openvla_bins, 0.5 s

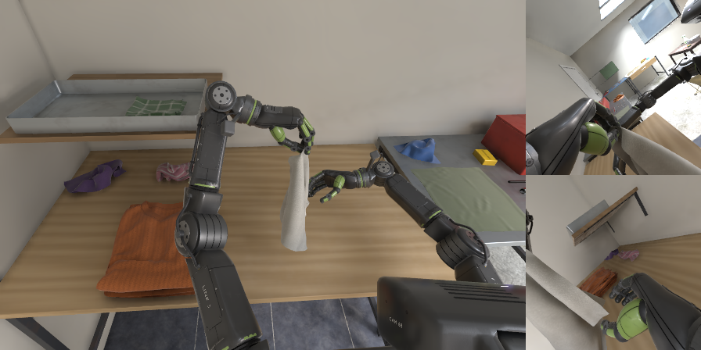R 166 60 873, -70 63 -33, -69 -47 56, 40, tips 15 19 125, 21 74 126, 4 74 125, -12 75 121, -28 77 110. L 92 -60 673, 49 68 54, -87 35 35, 0, tips 15 -48 120, 23 -58 125, 4 -57 125, -12 -52 122, -28 -54 110. Base. Camera 777, 1 -76 -65

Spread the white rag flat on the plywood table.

110 142 116 128 128 128 95 128 131 128 128 127 128 128 127 128 128 127 128 128 126 128 128 128 128 128 128 128 1 128 128 128 128 128 128 128 128 128 128 128 128 128 128 128 128 128 128
